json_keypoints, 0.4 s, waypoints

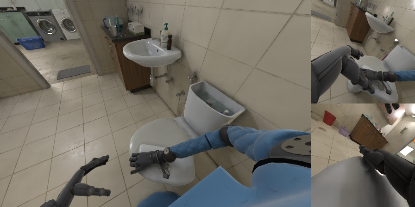R 419 -35 -5, 18 31 -93, 46 81 36, 0, tips 67 95 79, 27 81 105, 6 85 111, -16 77 105. L 381 89 244, -13 -87 -48, -99 9 11, 96, tips 17 13 122, 29 -106 124, 6 -107 125, -18 -107 121. Head -28 46. Camera 222 -37 708, 62 -33 -72, -47 -88 0
{"right": {"points": [397.4, -72.4, 107.1, 414.4, -42.9, -8.4, 423.6, -26.6, -1.1], "thumb": [66.6, 94.6, 79.5], "index": [27.3, 81.4, 104.9], "middle": [5.6, 84.9, 111.0], "ring": [-15.6, 77.1, 105.4]}, "left": {"points": [397.1, 193.1, 301.4, 324.0, 94.3, 249.9, 438.9, 83.8, 237.6], "thumb": [16.8, 12.6, 122.0], "index": [29.1, -105.9, 123.5], "middle": [5.6, -106.9, 124.6], "ring": [-18.0, -107.0, 121.0]}, "head": [-0.488, 0.796]}

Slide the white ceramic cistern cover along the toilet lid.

{"right": {"points": [399.0, -70.2, 112.2, 415.7, -40.6, -3.3, 425.0, -24.4, 3.9], "thumb": [66.8, 94.5, 79.6], "index": [27.3, 80.0, 104.3], "middle": [5.6, 84.4, 110.4], "ring": [-15.7, 75.9, 105.3]}, "left": {"points": [397.0, 193.1, 301.5, 323.9, 94.3, 250.1, 438.7, 83.8, 237.7]}, "head": [-0.487, 0.797]}
